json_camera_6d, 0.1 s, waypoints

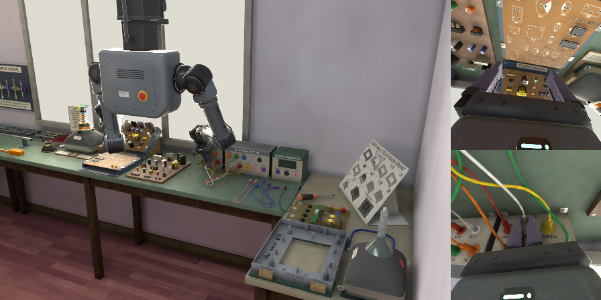R -99 65 2367, 28 76 58, -90 1 43, 12. L -639 -69 2354, 15 76 64, -92 -13 38, 94. Base. Camera 887, 0 -95 -33
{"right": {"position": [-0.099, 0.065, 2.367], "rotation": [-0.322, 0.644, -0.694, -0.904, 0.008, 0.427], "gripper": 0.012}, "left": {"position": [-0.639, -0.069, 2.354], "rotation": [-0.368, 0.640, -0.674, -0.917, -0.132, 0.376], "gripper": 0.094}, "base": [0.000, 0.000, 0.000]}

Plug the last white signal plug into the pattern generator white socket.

{"right": {"position": [-0.098, 0.063, 2.369], "rotation": [-0.322, 0.648, -0.690, -0.904, 0.007, 0.428], "gripper": 0.000}, "left": {"position": [-0.638, -0.069, 2.354], "rotation": [-0.368, 0.641, -0.674, -0.917, -0.131, 0.377], "gripper": 0.094}, "base": [0.000, 0.000, 0.001]}
